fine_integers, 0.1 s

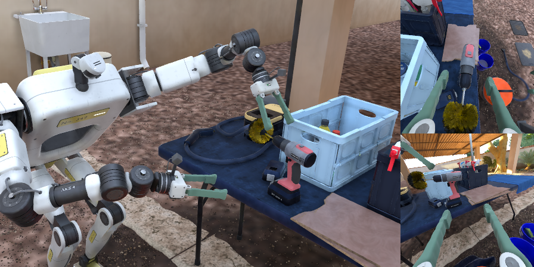R 809 114 155, 45 87 -20, 89 -46 3, 85. L 787 451 280, 63 -9 -77, -14 -99 0, 96. Camera 1586 -753 849, -64 65 -40, 70 72 4
80902,11385,15466,-17213,-10783,-14383,8518,78729,45059,27974,29086,-1983,10413,9572

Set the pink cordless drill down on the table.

80897,11380,15483,-17222,-10783,-14384,8518,77683,45213,29322,29113,-1997,10326,9572
